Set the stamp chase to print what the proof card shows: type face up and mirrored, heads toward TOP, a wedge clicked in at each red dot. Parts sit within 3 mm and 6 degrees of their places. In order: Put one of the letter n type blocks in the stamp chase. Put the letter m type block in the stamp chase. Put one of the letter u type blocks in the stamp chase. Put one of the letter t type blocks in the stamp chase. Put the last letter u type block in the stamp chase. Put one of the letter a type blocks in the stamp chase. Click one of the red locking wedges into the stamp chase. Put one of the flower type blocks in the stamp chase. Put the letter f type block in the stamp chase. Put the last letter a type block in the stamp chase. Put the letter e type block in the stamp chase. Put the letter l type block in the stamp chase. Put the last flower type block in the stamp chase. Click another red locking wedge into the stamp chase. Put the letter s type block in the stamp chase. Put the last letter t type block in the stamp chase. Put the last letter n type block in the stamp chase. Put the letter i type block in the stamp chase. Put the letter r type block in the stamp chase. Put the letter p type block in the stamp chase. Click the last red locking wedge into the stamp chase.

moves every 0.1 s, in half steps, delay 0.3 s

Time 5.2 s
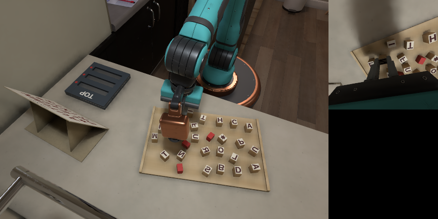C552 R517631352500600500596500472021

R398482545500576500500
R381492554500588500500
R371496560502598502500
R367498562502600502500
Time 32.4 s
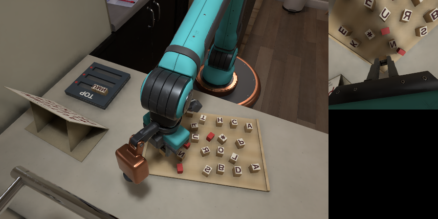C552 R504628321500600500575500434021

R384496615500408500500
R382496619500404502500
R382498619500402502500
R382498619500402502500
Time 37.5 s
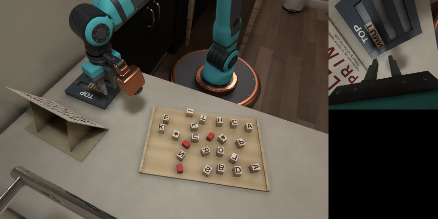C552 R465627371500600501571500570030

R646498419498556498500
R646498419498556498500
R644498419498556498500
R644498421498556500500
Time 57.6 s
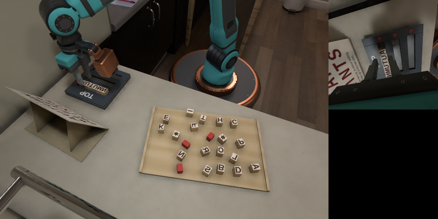C552 R439627386500600501544499590030

R639496437498512500500
R639498435500512500500
R639498435500510500500
R639498435498510498500
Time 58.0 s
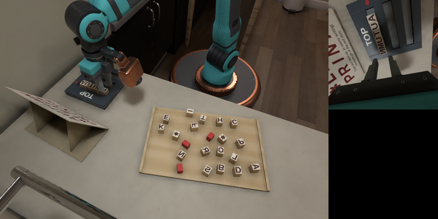C552 R464627373500600500550500586030

R639496435498510498500
R641496437498512498500
R641498437500512498500
R641498435500512498500
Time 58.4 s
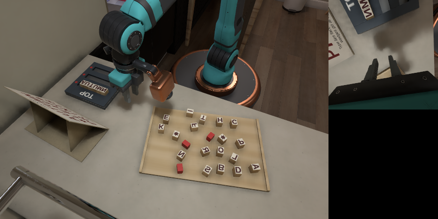C552 R484627363499600500555500583030

R639498435498512498500
R639498435498512500500
R639498437498510500500
R635502438498510500500
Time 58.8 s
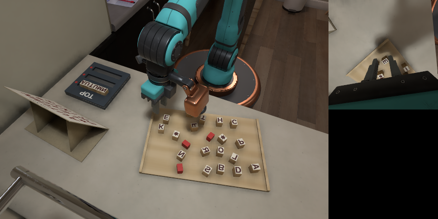C552 R508627352500600501561500579030

R623508444498510498500
R596512455
R563514471500506498500
R535510484
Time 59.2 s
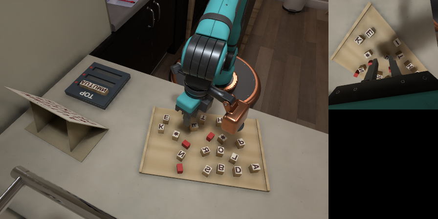C552 R530627341499600500566500575030

hold
hold
hold
hold
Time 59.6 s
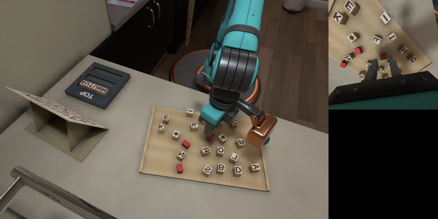C552 R541629336500600501568500573030

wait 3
R498508504
R496520504500498500500
R496530504
R498534504
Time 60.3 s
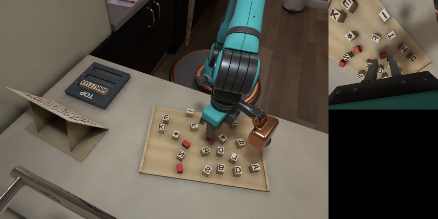C552 R541630336500600500568500573030

R500530502
R500522502
R500512502
hold
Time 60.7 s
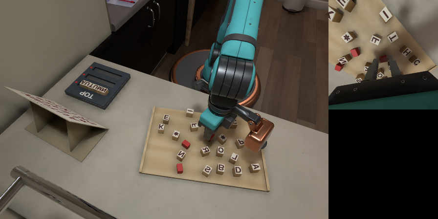C552 R541636336500600501568500574030

R502500502
R502498502498500500470
hold
hold
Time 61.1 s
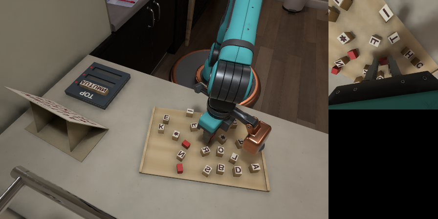C552 R541638336500600501568500574030

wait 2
R500490500
R500482500
R500468502
R500460502
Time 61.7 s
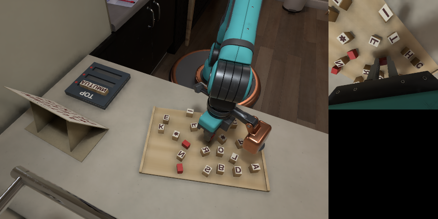C552 R541637336500600500568500574020

R494454506
R484454509500498500500
R457460522500496500500
R428470537500494500500
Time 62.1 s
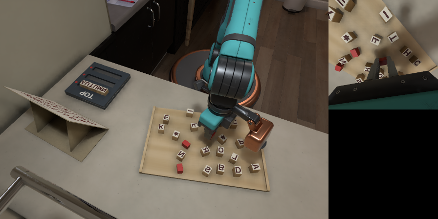C552 R540633336500600500568500574020

R397482551500492500500
R377490562502490500500
R367496568502490502500
R363498568502490502500
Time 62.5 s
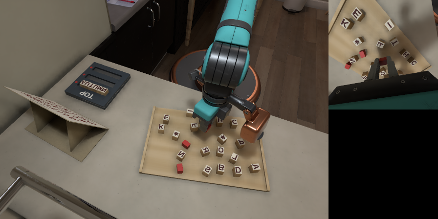C552 R532627340501600500566500575020

R363498570500490502500
R363498570500490502500
R363498570500490502500
R363498568502488502500
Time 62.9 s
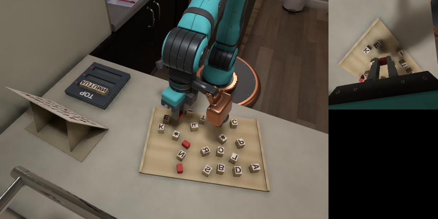C552 R510626351501600500561500579020

R363498568502488502500
R361498567502490502500
R363498570502490502500
R363498568500490502500
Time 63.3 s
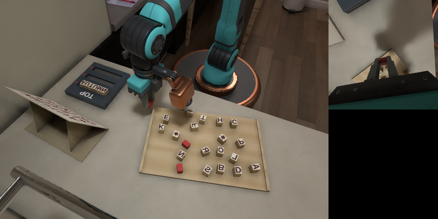C552 R487626362501600499556500583020

R363498568500488502500
R363498568500490502500
R363498570502490502500
R365500568502490502500
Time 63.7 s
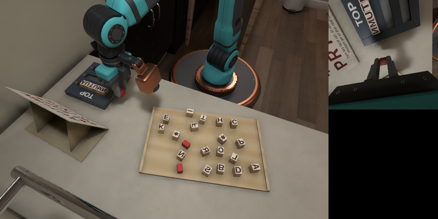C552 R463626374501600500551500586020

R375504562502490502500
R389508553502490502500
R422510538
R451510524
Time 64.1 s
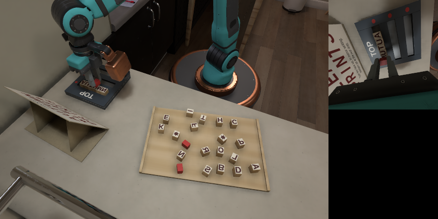C552 R437626386501600500544500590020

hold
R492502506
hold
hold
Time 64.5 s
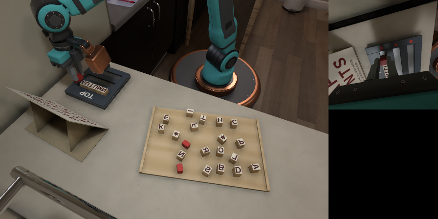C552 R427628391500600500542499591020

hold
hold
hold
R502502502
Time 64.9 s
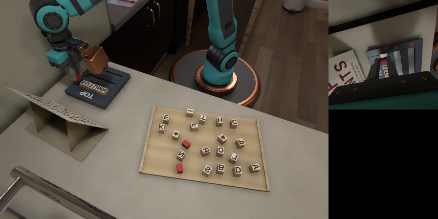C552 R426629392500600501542500591020

R502508502
R502518502
R502522502
R502524502
R502522502
R502518500
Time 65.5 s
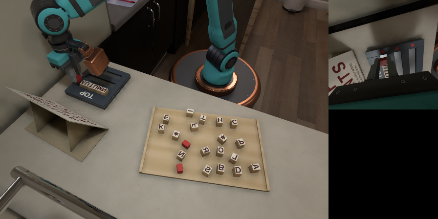C552 R426632392500600501542500591020

R502514500
R502510500
R502506502
R502504502
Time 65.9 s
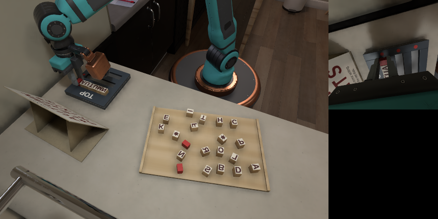C552 R426635392500600501542499591020

R502506502
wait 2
R502502500
R502498500
R502496500
hold
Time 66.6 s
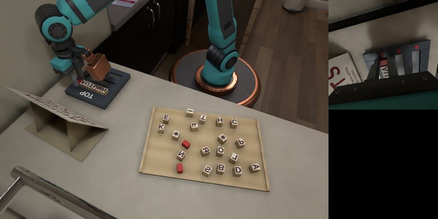C552 R426636392500600501542499591020

R500494500
hold
hold
R502496502
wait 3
R502496500500500500514
R502496500500500500510
hold
R502498502
R502496502
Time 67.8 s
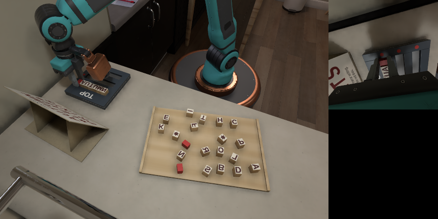C552 R426636392500600501542499591030

R502490502
R502478502
R504466500
R508456498498502500500
R529456487498512500500
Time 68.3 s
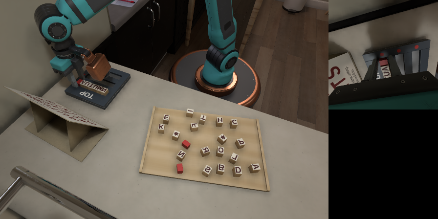C552 R426635392500600501542499591030

R553460476500524500500
R588472462500540500500
R615482449500554500500
R631492440500562500500
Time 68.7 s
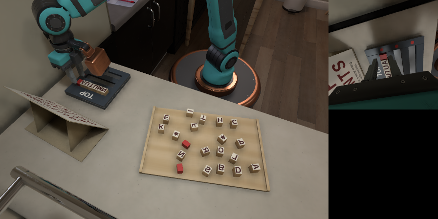C552 R430629390500600500547500588030

R639496437500564500500
R641498437500566500500
R641496437498566500500
R641496437498566500500
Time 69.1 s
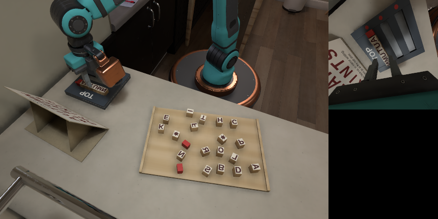C552 R450627380500600501574500568030

R641498437498566500500
R643498437498566500500
R643498437498566500500
R643496437498566498500
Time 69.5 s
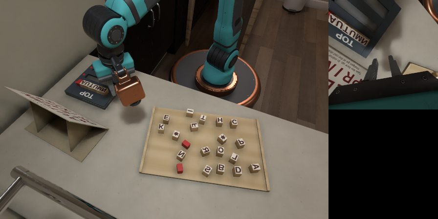C552 R476627368499600501595500530030

R641496435498566498500
R641498435498566498500
R643498437500566500500
R643498437500566500500
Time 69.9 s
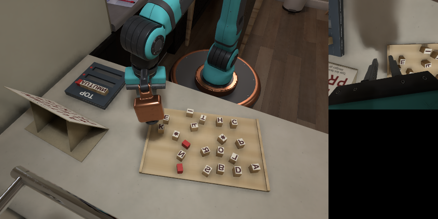C552 R497627358500600500600500496030

R643496435498566500500
R641498435498566498500
R641498437498566498500
R631504440500560498500
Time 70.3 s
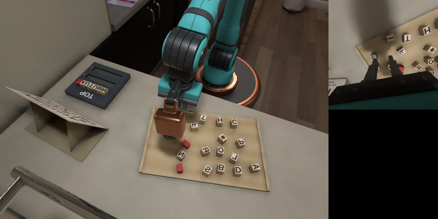C552 R524627345499600500589501454030

R617508445500554500500
R588512460500540500500
R557514475498526498500
R529510489498514498500
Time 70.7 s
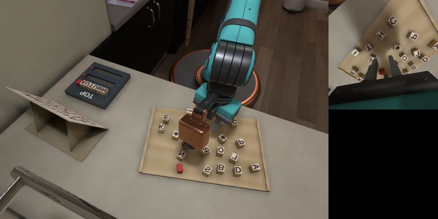C552 R543627336499600501570501428030

hold
hold
hold
hold
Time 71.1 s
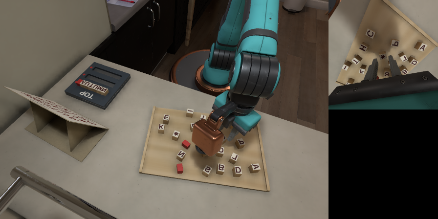C552 R550630333500600500561500420030

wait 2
R498508502
R496518504
R496528504
R498532502
R500528502
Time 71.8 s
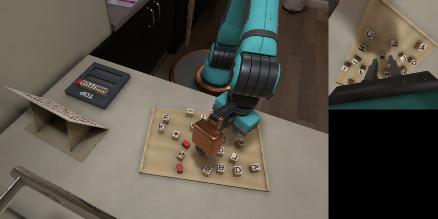C552 R550630333500600500561500420030

R500522502
R500512502
R500506502500500500470
hold
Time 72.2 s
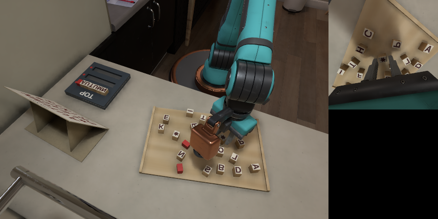C552 R550636333500600500561500420030

hold
hold
R502498502
R502492502
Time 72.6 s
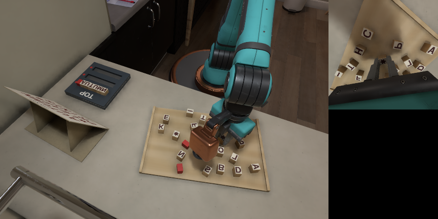C552 R550637333500600500561500420021

R502482502
R500468502
R498458502
R494454506500502500500
R483454511500506500500
R455460530500516500500
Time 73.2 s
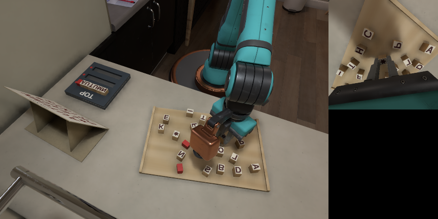C552 R550634333500600500561500420021

R424470548500526500500
R393482569500534500500
R372490580500540502500
R362496586500544502500
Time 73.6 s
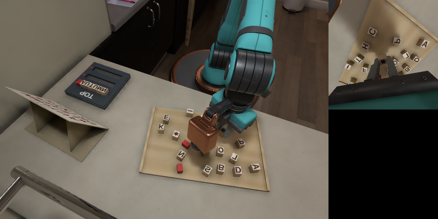C552 R543627337501600500554500416021

R358498589502548502500
R356498591502548502500
R356498591502548502500
R356498589502546502500
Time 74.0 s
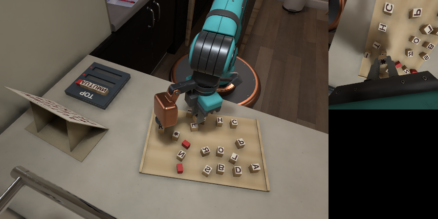C552 R524626349501600499535499406021

R356498589502546502500
R356498589502546502500
R358498591502548502500
R358498591502548502500
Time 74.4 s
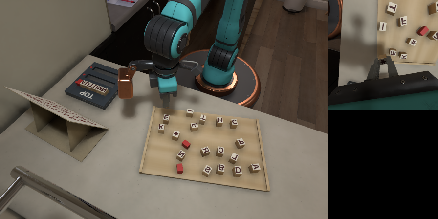C552 R500626364501600500508500400021

R360500589502546502500
R370504582502542502500
R387510571502538502500
R419510552500528502500
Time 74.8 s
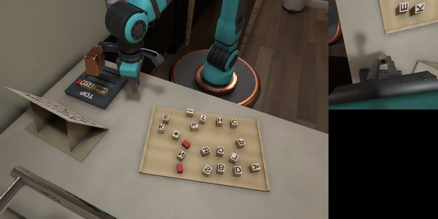C552 R476626379501600500480500402021

R448510532500516502500
R477506515
hold
hold
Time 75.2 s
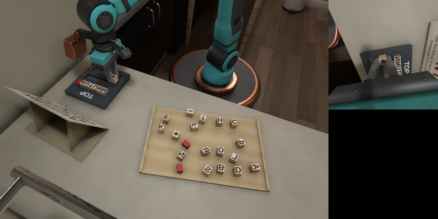C552 R457628390501600500460500408021

R502498502
R502498502500502500500
hold
hold
hold
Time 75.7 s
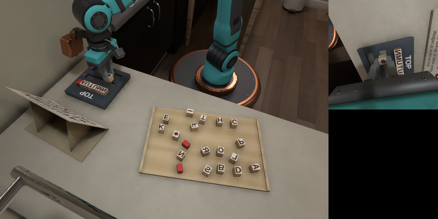C552 R455628391500600500458500409021

R502504502
R502510500
R502518500
R502522500
R502524502
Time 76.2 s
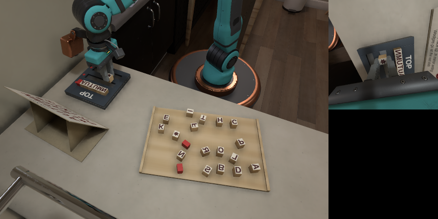C552 R455629391500600500458500409021

R502522502
R502518502
R502514500
R504510500
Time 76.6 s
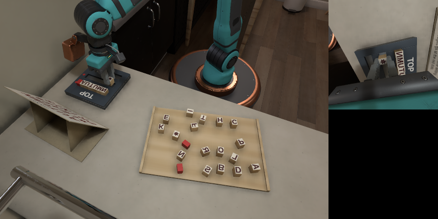C552 R455634391500600500458500409021

R506502500
R506498500
hold
hold
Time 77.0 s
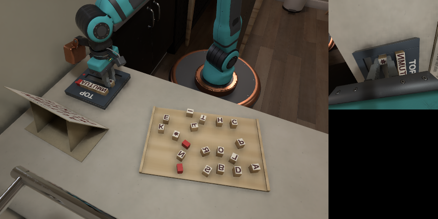C552 R456636391500600500458500409021

hold
R502500500500500500514
R502500502500500500509
hold
R502496502
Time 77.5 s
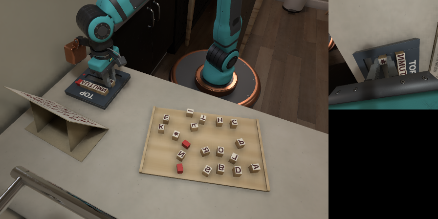C552 R456636391500600500458500409027

R502490500
R502482500
R504472500
R506462500500502500500
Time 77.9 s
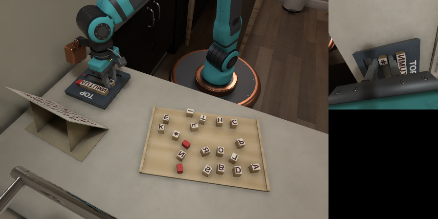C552 R456636391500600500458500409030

R520456491500508500500
R543456476500516500500
R574466455500528500500
R603478437500538500500
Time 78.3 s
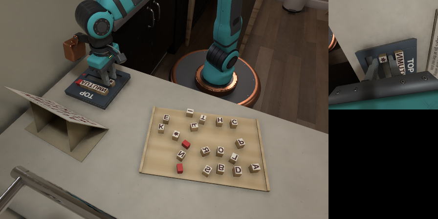C552 R458630390500600500456500410030

R622490426500546500500
R632496422500550500500
R634498420500552500500
R636498418498552500500
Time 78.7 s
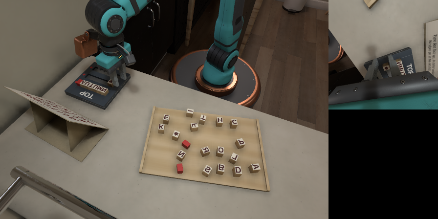C552 R472627381500600500440500420030

R636498418498552500500
R636498418498552498500
R636496418498552498500
R636498418498552498500
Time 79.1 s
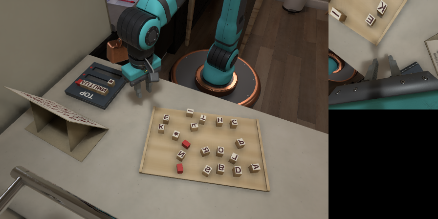C552 R494627367499600500418500442030

R630502422500550498500
R618508427500544498500
R593512442500536498500
R564514463498524498500
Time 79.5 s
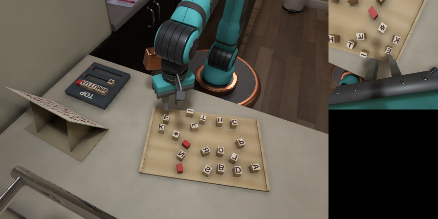C552 R516627353499600500405499469030

R535512482
hold
hold
R502498500500500500500
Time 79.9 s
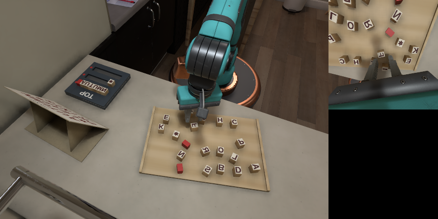C552 R529629345500600500401500486030

hold
hold
hold
hold
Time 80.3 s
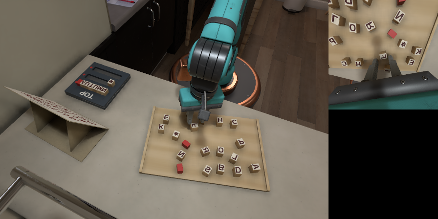C552 R529630345500600500401500486030

R500508502
R500518502
R500528502
R500532500
R502530500
R502522502
